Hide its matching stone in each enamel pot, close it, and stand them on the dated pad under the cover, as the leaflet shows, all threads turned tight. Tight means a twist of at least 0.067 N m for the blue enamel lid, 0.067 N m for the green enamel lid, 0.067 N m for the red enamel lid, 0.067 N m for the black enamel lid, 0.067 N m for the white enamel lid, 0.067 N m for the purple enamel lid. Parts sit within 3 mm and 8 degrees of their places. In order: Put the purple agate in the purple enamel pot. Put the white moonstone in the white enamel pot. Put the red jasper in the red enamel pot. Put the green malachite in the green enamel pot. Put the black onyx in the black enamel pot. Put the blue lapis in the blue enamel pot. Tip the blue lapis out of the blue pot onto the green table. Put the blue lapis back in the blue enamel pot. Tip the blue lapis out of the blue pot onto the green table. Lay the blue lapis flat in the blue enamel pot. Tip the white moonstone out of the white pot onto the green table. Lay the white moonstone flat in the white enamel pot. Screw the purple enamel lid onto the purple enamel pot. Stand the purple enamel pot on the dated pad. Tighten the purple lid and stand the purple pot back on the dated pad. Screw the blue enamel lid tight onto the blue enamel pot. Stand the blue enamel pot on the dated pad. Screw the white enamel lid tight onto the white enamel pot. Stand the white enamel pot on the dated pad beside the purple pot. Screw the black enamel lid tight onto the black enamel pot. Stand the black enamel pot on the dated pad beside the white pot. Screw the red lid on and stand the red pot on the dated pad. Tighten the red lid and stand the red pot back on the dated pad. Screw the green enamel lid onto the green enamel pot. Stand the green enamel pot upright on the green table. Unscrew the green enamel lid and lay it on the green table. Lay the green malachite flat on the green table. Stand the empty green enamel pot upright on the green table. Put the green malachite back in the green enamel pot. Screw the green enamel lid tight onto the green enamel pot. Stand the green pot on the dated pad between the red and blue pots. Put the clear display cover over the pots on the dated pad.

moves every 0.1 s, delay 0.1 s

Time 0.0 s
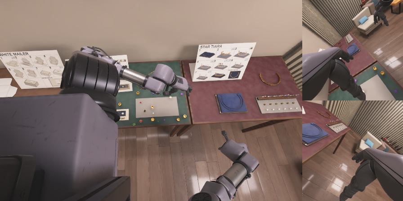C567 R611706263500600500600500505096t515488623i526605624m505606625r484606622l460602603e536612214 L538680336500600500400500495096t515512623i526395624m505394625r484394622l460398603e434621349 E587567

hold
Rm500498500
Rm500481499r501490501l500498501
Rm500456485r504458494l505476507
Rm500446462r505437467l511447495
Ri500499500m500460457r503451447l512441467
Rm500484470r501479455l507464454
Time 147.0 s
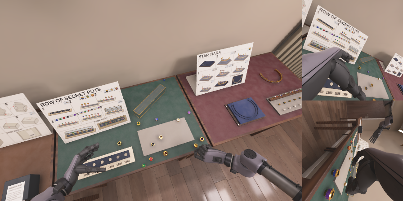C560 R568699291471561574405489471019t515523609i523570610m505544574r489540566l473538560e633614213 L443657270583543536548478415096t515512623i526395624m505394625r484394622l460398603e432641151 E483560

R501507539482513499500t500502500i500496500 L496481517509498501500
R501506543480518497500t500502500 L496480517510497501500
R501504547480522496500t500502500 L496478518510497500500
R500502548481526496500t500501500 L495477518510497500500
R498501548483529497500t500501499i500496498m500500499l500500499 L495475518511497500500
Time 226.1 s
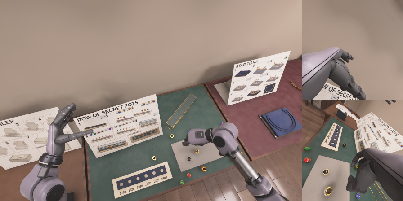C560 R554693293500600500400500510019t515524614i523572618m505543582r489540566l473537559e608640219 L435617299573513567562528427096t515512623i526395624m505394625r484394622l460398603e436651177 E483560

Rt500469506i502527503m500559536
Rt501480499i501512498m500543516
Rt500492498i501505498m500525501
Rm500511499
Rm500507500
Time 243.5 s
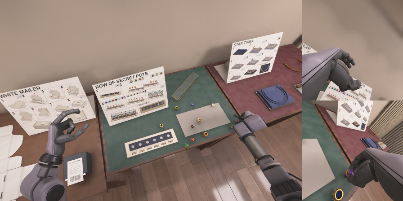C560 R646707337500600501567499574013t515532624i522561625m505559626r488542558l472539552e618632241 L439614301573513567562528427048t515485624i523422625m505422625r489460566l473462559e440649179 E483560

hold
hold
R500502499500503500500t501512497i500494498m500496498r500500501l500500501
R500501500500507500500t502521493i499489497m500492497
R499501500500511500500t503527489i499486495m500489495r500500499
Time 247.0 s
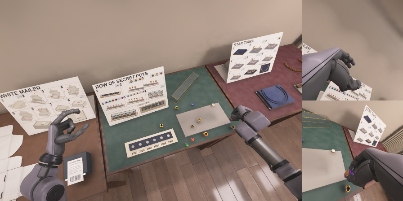C560 R626689335500600500538500592011t515533624i522562625m505558625r488543556l472540551e629623233 L439614301573513567562528427048t515485624i523422625m505422625r489460566l473462559e440649179 E483560

R489496499500491501500
R490496499500492500500
R490496499500492500500
R488496500500492500500
R490496500500493500500t502510498i499492498m500498499
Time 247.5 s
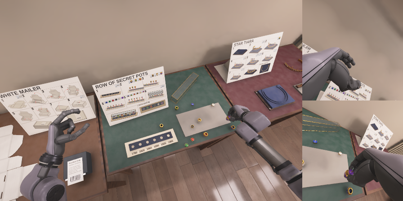C560 R620687335500600500524500597011t515533624i522561625m505557625r488543556l472540551e631621232 L439614301573513567562528427048t515485624i523422625m505422625r489460566l473462559e440649179 E483560

R490496500500493500500
R489496499499493501500
R489498499499494501500t501508497i499493497m500499499
R489499500500495500500t501507498i500494498
Rt501505498i500495498m500501500
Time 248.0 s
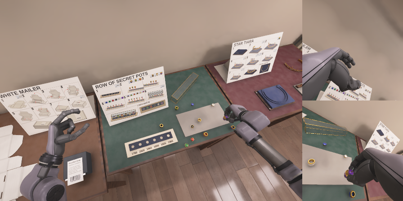C560 R614685335500600499511501599012t515533624i522561625m505558625r488543556l472540551e631621232 L439614301573513567562528427048t515485624i523422625m505422625r489460566l473462559e440649179 E483560

R497499500t501507498i500494498m500499500r500500501
Rt501509498i499493498
Rt502511497i499492498m500497499
Rr500500499
Rt502511497i499491497m500496499
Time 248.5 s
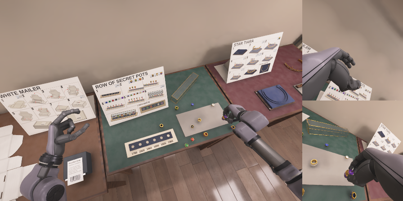C560 R614685335500600499511501599011t515533624i522562626m505558625r488543556l472540551e631621232 L439614301573513567562528427048t515485624i523422625m505422625r489460566l473462559e440649179 E483560

Rt501510497m500497499
Rt501509497i499492497m500498499
Rt501508498
Ri500494498
R500501500t502510497i499493498 Lt500499500i500501500m500501500
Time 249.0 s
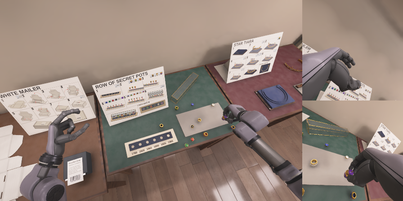C560 R614685335500600499511501599012t514532624i522561625m505557625r488543556l472540551e631621232 L439614301573513567562528427048t515485624i523422625m505422625r489460566l473462559e440649179 E483560

R497507496495497504500 L499504505498500498500
R491516491489494509500 L497510511496501496500
R480518491487490513500t502509498 L495515517494502493500
R468515494489488515500t502511497i499491497m500497499 L493517519492502492500
R458508499493486516500t502512497 L493518520491502491500
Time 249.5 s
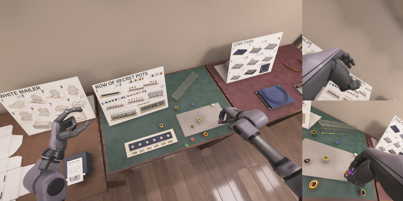C560 R608691331488598485499515599012t515533624i522561625m505558625r488543556l472540551e630622235 L437619306575512565562519424047t515484624i523422626m505423625r489460566l473462559e440649183 E483560

R454502503496485516500t502513496m500496499 L494519521491502491500
R451497506498485517500t502512497m500497499 L494521524490503489500
R449494508500485516500t501511497 L494521526489503488500
R448491511502485516500t501510497i499492498m500498499 L494522527487503487500
R446488513503485516500t501509498i499493498 L495522528486504486500
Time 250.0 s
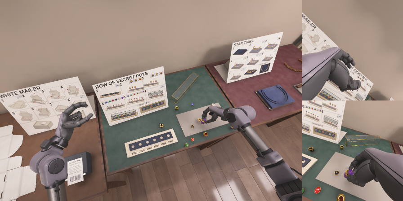C560 R582691333467591474469515594011t515533624i522561625m505557625r488543556l472540551e620630242 L435629318580507559560493420047t515484624i523422626m505423625r489460566l473462559e439649194 E483560

R446484514505485516500t502508498 L496522529486505485500
R445481515506485516500t502507498i500494498m500499499 L497522530485505484500
R446479516507485516500t502506498 L499520530484505483500
R445476517508485516500t501506498r500500501 L502518530483506482500
R445473517510486516500t501507498m500499500l500500501 L504515529483507482500
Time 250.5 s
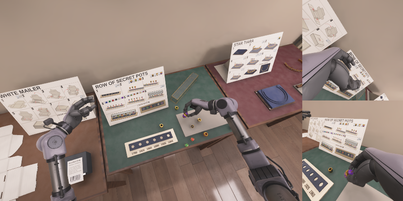C560 R554682340450581471443494582012t515532624i522561625m505558625r488543556l472540551e605637253 L434640333586497551545457422047t515484624i523422626m505423625r489460566l473462559e436646212 E483560

R446471517511487516500t501511497i499492497m500498499 L505513527483508483500
R449470517511488515500t502513496i499491497m500497499l500499500 L508509524483508484500
R449468517511488516500l500500499 L512506524483508483500
R451466517512488516500i499492498r500500499 L515501522483508484500
R453466515512489515500 L517497520483509485500
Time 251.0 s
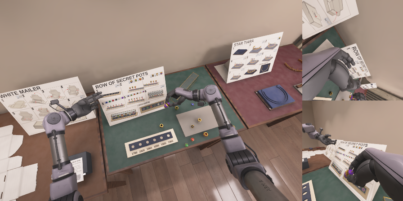C560 R526666349435571473432462563011t515533624i522561625m505557625r488543556l472540551e588638267 L438644346589482541515425435047t515484624i523422626m505423625r489460566l473462559e434638232 E483560

R454465514512490515500 L521493517483510486500
R456464514512491515500 L524490516483510486500
R459463513512492515500t502511497 L526488513484510487500
R462464512512493514500t502510497 L526486511486509489500
R464464510512493514500m500498499 L526484509487509490500
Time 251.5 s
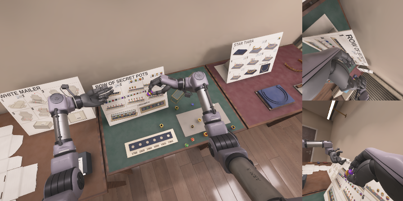C560 R502647356422557475438433540011t515533624i522561626m505557625r488543556l472540551e571632280 L450639354590470532484410460047t515484624i523422626m505423625r489460566l473462559e435626249 E483560

R466465509512494513500t502509498 L526484507488509492500
R469466509511494513500 L524484506490508493500
R472467507510495512500t501509498i499492498 L522485504491507494500
R474469506510496512500t501509498i500493498m500499500 L520485503491506495500
R477472505509497510500t501508498i500494498 L519486502492506496500
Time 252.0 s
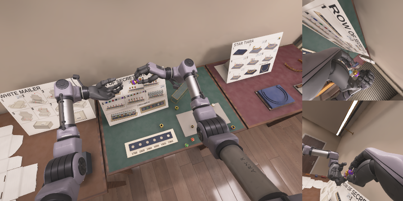C560 R485629360413543476452414519012t515532624i522561626m505557625r488543556l472540551e559620292 L462631357589463526467407481047t515484624i523422626m505423625r489460566l473462559e438615259 E483560

R484480503506498507500t501505499i500496498m500501500r500500501l500500501 L513491501495504497500
Rt501504499i500497499r500499502l500499502 L506496500
R499499499500499501500i500496499r500499503
Rt501505499m500499500r500499503l500499502
R500499501t501506498i500495498m500498499
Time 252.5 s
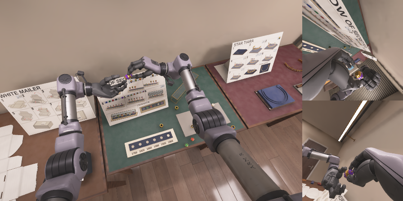C560 R480622361410537476460409511013t514532625i522562626m505559625r488542558l472539553e554612297 L467628357589461525463408488047t515484624i523422626m505423625r489460566l473462559e440612262 E483560

hold
Rr500500499 L500500500
Rt502508498i500494499l500500499
Rt502512497i499493498m500497499r500501498l500501498
Rt502513497i499492498r500501498
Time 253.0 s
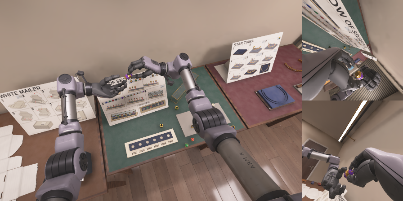C560 R480622361410537476460409511012t515532624i522561626m505558625r488541558l473539553e553612297 L467627357589461525463408488047t515484624i523422626m505423625r489460566l473462559e440612262 E483560

Rt502511497 Li500501500m500501500
Rt502510497r500501499l500500499 L503498501t500496500i500504500m500504500
R500499500500501499500t501508498i500494498m500498500 L507495503t500493500i499508500m500508500
Rt501507498m500499500 L510494504t500490500i499510500m500510500
Rt501506498 L511494504t500489500i499511500m500511500
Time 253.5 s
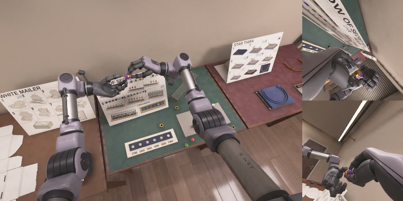C560 R480622361410538477459409511012t515533624i522561626m505558625r488543556l472540551e554612297 L468626358589461525463408488036t515479624i523428626m505429625r489460566l473462559e441612263 E483560

Rt501505499i500495499r500499501l500500501 L510495503t500491500i499506500m500505500
L508496502t500497500i500504500m500504500
R500500499t501506498i500495498r500499501 L505499501t500499500m500501500
R499500499499501499500m500500499 L503499501501500500500t501495499i500505499m500504499r500500499l500500499
Rt501505499r500500501l500499501 L502500501502499500500t501493498i500505498m500504498r500500497l500500498
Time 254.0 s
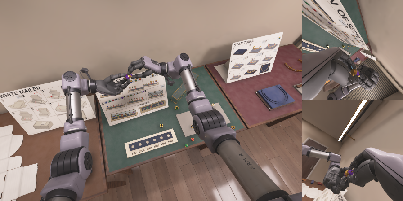C560 R480622361410538477459410511012t515532624i522561625m505558625r488542557l472540552e554613296 L472625359589462525463408488019t515470624i522437626m505437626r489460566l473462559e444612263 E483560

R500500500499501500500t502507499m500499500 L501500500502499500500t501491497i499507498m500506498l500500497
R500500500499501500500t502512497i499493498m500497499 L501500500502499500500t501490497m500506498r500500497
R500500500498501500500t502514496i499492498m500496499r500500499l500501499 L500499500t501489497i499507498r500500497l500500498
Rt502512497r500501498 L500499500501499501500t501488497r500500497l500500498
R500501500498500499500t502510497i499492498m500497499 L500499500502499501500r500500497l500500498
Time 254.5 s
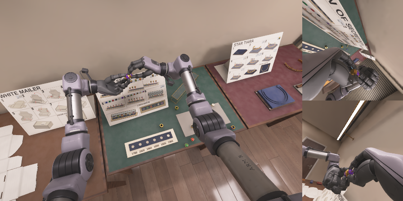C560 R480622361410538478459410515011t514533624i522561625m505558625r488542558l472540552e554616295 L473624359589461525464408485015t515469624i522438625m505439625r489460562l473462556e444613262 E483560

R500501500495502498500t502508498i499493498l500500499 L500499500504498501500t500490497r500499497l500500498
R500500500491504497500t502507498i500494498m500498499 L500499500507497501500t500491497l500499498
R500501499487507497500t502506498 L500499499510495503500t500492498i500506499m500504499r500499498l500499498
R500501499483508496500 L500499500513494503500t500493498r500499498l500499498
R500501499480510494500t502507498 L500500500515493504500
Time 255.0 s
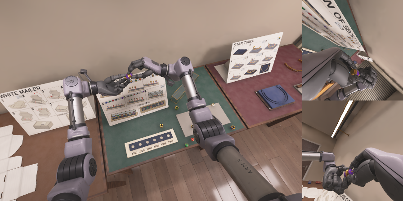C560 R480622361410538478456415530012t515533624i522562625m505558625r488543556l472540551e555621291 L472624359589462525469409473016t515469624i522438626m505438625r488459558l473461553e446618259 E483560

R499501500477511493500t502510497i499492497m500497499 L501499500517492504500t500494499i500505499r500499499l500499499
R500501499474513493500t502513496i499491497m500496498 L501499499520490505500t501496499m500503498
R500501499471514493500i499490497m500495498 L501500499522489506500t501497500i500503499m500503499r500500501l500499500
R499500499470515492500t502514496 L500500499523489506500t500498500m500502500r500501502l500500502
R499500500468516491500i499489497 L500499500524488506500i500502499m500501500r500501503
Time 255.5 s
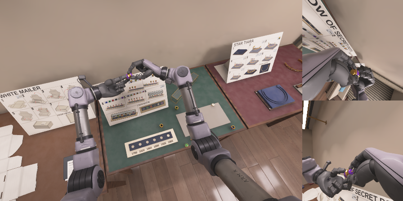C560 R480622361411540479458444571011t515533624i522561625m505557625r488543556l472540551e555632279 L473624358588461526484422440016t515470624i522438626m505438625r488458557l472460551e451628251 E483560

R499499500467517491500i499490497l500501500 L501499500525488506500t500498499r500501503l500501503
R500500499467517491500t502512496i499491497m500497499r500500499 L501500500525488506500t500499499r500501503l500501503
R499500499466517490500t502508498i499493498m500499500 L501501500525488506500i500502500r500501503
R499500500466516490500i500494498 L501501499525487506500t500496499i500503499l500501502
R499499501466516490500t502508498m500499500 L501501500525487507500t501492498i500504499m500503499r500499500l500500499
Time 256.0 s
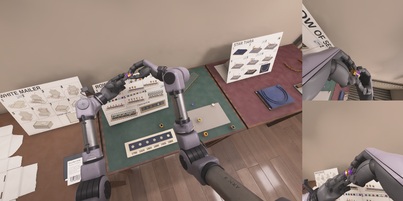C560 R480622360411542481479501598011t515533624i522561625m505557625r488543555l472541551e543635271 L473624358587460527507455411017t515471624i522438626m505438625r489460562l473461556e456634244 E483560

R499500500466516490500t501507498r500500501 L501501500525488507500t500491498m500504498r500499497l500500498
R498500500468515490500 L500501500524489506500i500505498
R498499500469515490500m500499499l500499500 L500501500523489506500t500493498r500499497l500499498
R499499500471514491500t502509498 L501501500522490506500m500504499r500499497l500499498
R499499500472513492500i499493498 L501501500520490506500t501491498i500506499m500505499l500499498
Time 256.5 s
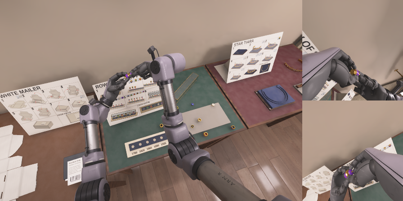C560 R480622360413545480510555583012t514532624i522561625m505557625r488543556l472540551e532627276 L473624358586458528530498405016t515469624i522438625m505438625r488458558l473461553e455636242 E483560

R499499500476511493500t503511497m500497499 L501500500518491505500t501489497i499507498m500506498r500499498l500499498
R499499500478509493500 L501500500516493504500
R499499500482507495500l500501500 L500500500513494504500t500491498i500506498m500505498
R499499500485506496500t503510498r500500499 L500500500511495503500t500492498i500505499m500504498
R499500500491504497500t503508498m500497499 L501500499507497502500
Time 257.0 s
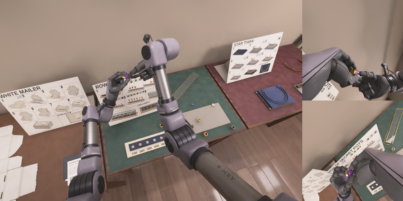C560 R480621360414546478529580553012t514533624i522561625m505558626r488543556l472540551e528617284 L473624359586457528542527413016t515469624i522439625m505439625r488457556l472460551e451631247 E483560

Lt500493498i500504499m500503499
Ri500494498 Lt500494499
Rt503508498m500498499 L501500500500500500500t500495499
Rt503507498r500500501 Lm500503499r500501501l500500501
Rl500499500 Lt500496499i500503499
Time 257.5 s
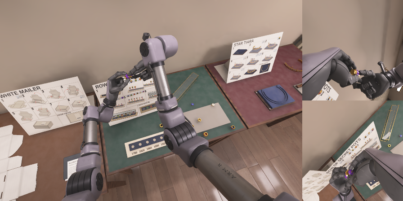C560 R480622360414547478532582548012t515532624i522561625m505558626r488543555l472541551e527614286 L473624358586457528543531415016t515469624i522438626m505438625r488457556l472460551e449629249 E483560

Rt502508498 Lt500498500i500501500m500501500
Rt502510498i499493498m500497499 L501500500499501500500t500501500i500499500m500499500r500499499l500500499
R500500500501499500500t503511497i499492498
R500500500502499501500 L501500500498501499500t500501500m500499500
R500500500506497502500t502507498i500494498m500498499l500501500 L501500500495502498500t500501500i500499500m500499500
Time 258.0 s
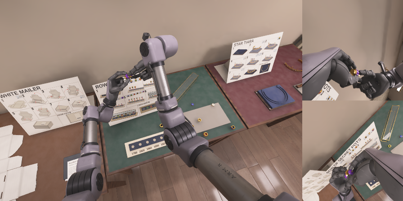C560 R480621360415547477531581549012t515533624i522561626m505558625r488543556l472540551e527615286 L473624358586457527542530415019t515471624i522437626m505437625r488457556l472460551e450629249 E483560

R500501500511495503500t501505499i500495499 L500500500492504498500t500502500i500498500m500498500
R500501499517492504500t501504499m500499500r500499501l500500501 L500500499487506497500t500505500i501494500m500494500r500501502l500501501
R500500499522489506500r500499502l500499502 L499500500483508496500t500504500i501493499r500501505l500501504
R500500499527487508500i500496498r500499503l500499502 L500500500479510494500i500496500m500497500r500501505l501502505
R500501500531485509500l500499502 L499499500477511493500r500501505l500502505
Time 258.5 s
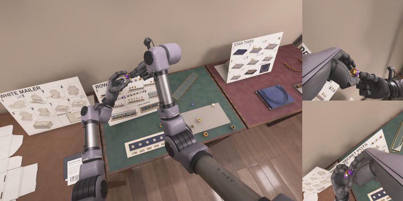C560 R480622360414546478517566573012t515532625i522562626m505558626r488542558l472540553e529620281 L473625358586458527534509406030t515475624i523430625m505431626r488458559l473461553e453634244 E483560

R501501501534484510500t500504499r500499502 L499499500474512493500i500501500r500501505l500501504
R501501501536483510500t500505499i500495499l500499501 L499499501472513493500r500501504l500500503
R501500500538482511500t501508498i499493499m500498499r500500499 L500499501470513492500r500501503l500500502
R501501500541481512500t501509497r500501498l500501499 L499499501469514491500
R501501500541480512500t501508498m500497499r500501498l500501498 L500500501469515491500
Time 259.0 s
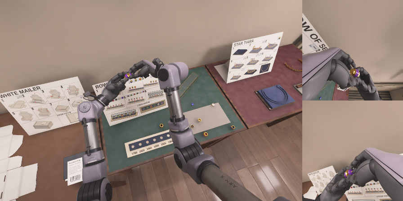C560 R480622360412544480483509598012t515532625i522561626m505558626r488541559l473538554e538632273 L473624358587459528510460409030t515475624i522431625m505430626r489460566l473462559e457636242 E483560

R500501501541480512500t501506498i500495498m500498499r500501498 L499499502469515491500
R500500502540480512500t501503500i500496499m500499500r500500501l500499500 L499498502469515492500
R501501501538481512500r500499503l500499502 L499499501470514492500
R501500501537482511500t501506499i500495499 L500499500472514493500
R501499502536483511500t501505499i500496499 L500500501473514493500
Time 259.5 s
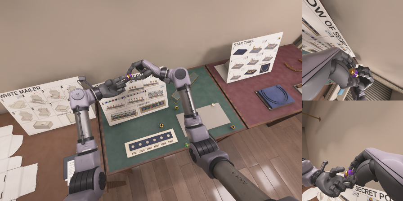C560 R480622360411541480457441568013t515531625i522561626m505557626r488542560l473539554e553634277 L473624359588461527481419444030t515475624i522431625m505430626r489460566l473463559e452629250 E483560

R501498502531484510500i500497499l500500501 L500499501477512494500
R501499501528486508500t501504499r500499501l500500501 L499499501479510494500
R501499500524488507500t501503499m500500499r500499502l500500502 L500500500482509495500
R500499500518490505500 L500500500486507497500
R500499500511493503500i500498499r500500502l500499502 L500500500492505498500
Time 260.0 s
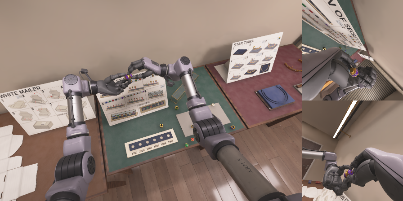C560 R480622361410538478458411519013t515531625i522561626m505557625r489540562l473538556e555620291 L473624359588461525464408483030t515475624i522431625m505430626r489460566l473463559e445616261 E483560

R500499500i500497499
R500500499501499500500t501507499m500498500
Rt501509498i500495499m500497499r500500498l500501498
Rr500500497l500500498
Rt500506498m500498499l500500498
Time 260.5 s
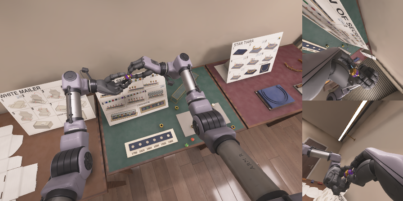C560 R480622361410538477459410511012t515532625i522562626m505557625r489540562l473538556e554614296 L473624359589461524463408488030t515475624i522431625m505430626r489460566l473463559e444612263 E483560

Rt500504499i500496499m500499500r500501498l500501498
Rt500502499i500498499m500501500r500500501l500501500
Rr500500503l500500502
Rl500499503
Rt501506499i500496499m500498500r500500502
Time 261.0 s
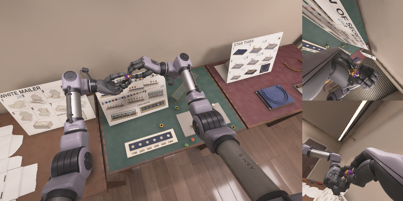C560 R480622361410538477459410511013t514531625i522562626m505558625r489541562l473538556e554614296 L473624359589461524463408488030t515475624i522431625m505430626r489460566l473463559e444612263 E483560

Rt502509498i500495499m500496499r500500499l500500499 L500500501
Rt502510498i500494499r500500497l500500498
Rt501508498l500500498
Rt500503499i500497499m500500499r500500497l500501498
Rr500501500l500501499
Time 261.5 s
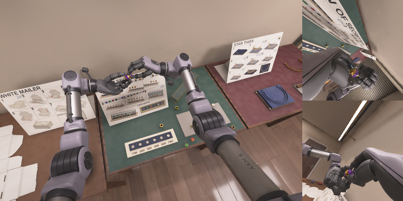C560 R480622361410538477459410511012t515532625i522561626m505557625r489541560l473538555e554614296 L473624359589461524463408488030t515475624i522431625m505430626r489460566l473463559e444611264 E483560

Rt501502499i500498499m500501500r500500502l500500501 Lt500498500i500502500m500503500
R500500501499500501500t501505499i500497499m500499500r500500503l500499502 L501501500500499501500t500495500i500505500m500506500
R500500501499500502500t501508499i500496499m500498500r500500501
R500500501498501502500t501510498i500494498m500497499r500500498l500501499 L501501499501499501500t500496500i500505500m500505500
R499500501498501501500t501509498l500500498 Li500501500m500502499
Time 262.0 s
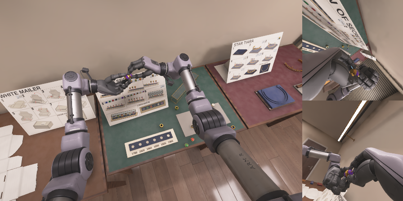C560 R480622361410536477460409512012t515532625i522562626m505557625r489541562l473538556e554613296 L473624359589462525464408487021t515471624i522435625m505436626r489460566l473463559e444612263 E483560

R499500500498501500500t501506498i500495498m500498499r500501497l500500498 L500501500502499500500t501486496i500506498m500507497r500500498l500500499
Ri500496499m500499500r500501499l500500499 L500500500502499500500t503476491i499511496m500511495r500500497l500500497
R500500500498501499500 Lr500500497
L500500500501499501500t502480493r500500497l500500498
R500500500498501500500t502506499r500499501l500500501 L500500500502499501500t501482494i499510497r500500497l500500498
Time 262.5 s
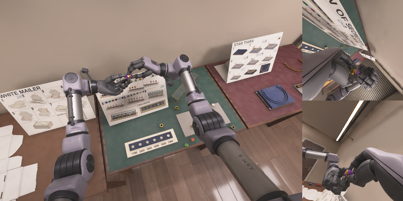C560 R480622361410536477460410516012t514532624i522561626m505557625r488542559l473538554e554615295 L473624359589462525465408485015t515468623i522437625m505438625r489460563l473463556e445614262 E483560

R500499500497501500500 L500500500503499501500t501483494i499509497r500500497l500500498
R500500500494503498500 L500500500505498501500t501485495i499508498m500508497r500500497l500500498
R500500500490505497500 L500499500508496502500t501487496i499507498r500499497l500499498
R500501499485507496500t502505499 L500500499511494503500t501488496m500507497l500499498
R500501499481509495500i500497499r500500501 L500500499514493503500t501489497i500506498m500506498r500499498l500499498
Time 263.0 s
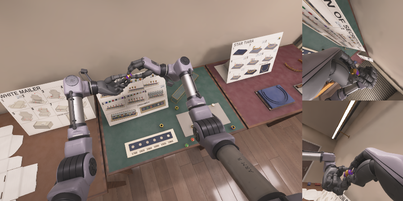C560 R480622361410537478458415532012t515532625i522561626m505557625r488541560l473538555e555622290 L473624359589462526469409472015t515468624i522437625m505438625r488459558l473462553e447619258 E483560

R500501499478511494500t501504499m500500499r500500502l500500501 L500500499516492504500t501490497r500499498
R500500499475513494500t501503499l500500502 L500499500519491505500r500499499l500499499
R500500499473513493500t501504499r500500502 L501500499521490505500t501489497r500499499
R500500499472514493500t501505499i500496499m500499500 L500500500522490506500l500499499
R500500499469515492500t501509497i499494498m500497499r500500499l500500499 L500500500523489506500
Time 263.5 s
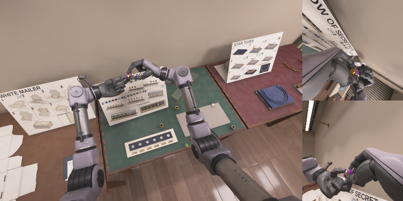C560 R480622361410538480459439568013t515532625i522562626m505557625r489541563l473538557e555632279 L473624359588461527482420443016t515469624i522437625m505438625r488457556l472461551e451627252 E483560

R500500499467516491500t501510497i499493498r500500497l500500498 L500500499524488506500
R500499500467517491500m500497499 L501501499525487506500
R500499500467517490500t502510498m500497499r500500497l500500498 L500500500525487506500
R499499500466517490500r500501497l500501498 L500501500525487507500
R499499500466516491500l500501498 L500501500525488507500
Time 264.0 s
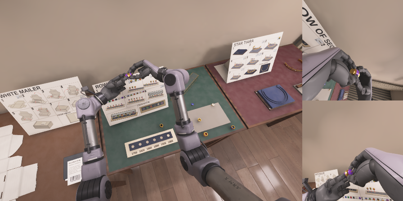C560 R480622361411542483479494598011t514533624i522561626m505556625r488541559l473539554e544636270 L473624358587460528506452413016t515468624i522437625m505438625r488457556l472460551e456634244 E483560

R499500500466516491500t502508498i500494499m500499500r500501498l500501498 L501501500525488506500
R499500500467515490500t501502499i500498499m500501500r500500501l500500499 L501501499524489506500
R499500500469514490500i500498499r500499504l500499502 L501501499523489506500
R499499500470514491500r500499505l500499504 L500500500523489506500
R499499500472513492500t502506499i500497500m500499500r500499504l500499504 L500500500521490506500
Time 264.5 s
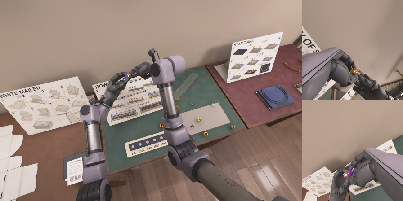C560 R480622361413545483509550586013t514531625i522561625m505557625r488541560l473539553e532628274 L473624358586457528528494404016t515468624i522437625m505438625r488457556l472460551e456636241 E483560

R499499500474511492500t502511498i500495499m500497499 L500501500519491506500
R499499500477509493500t503514496i499493498m500495498r500501498l500500499 L500501500517492505500
R499500500480508494500t503512497i500494498m500496498r500500497l500500498 L500500500515493504500
R499500500484507496500t502502499i500498499m500501500r500500497 L500500500512495503500
R499500500488505497500r500499500 L500500499509496503500
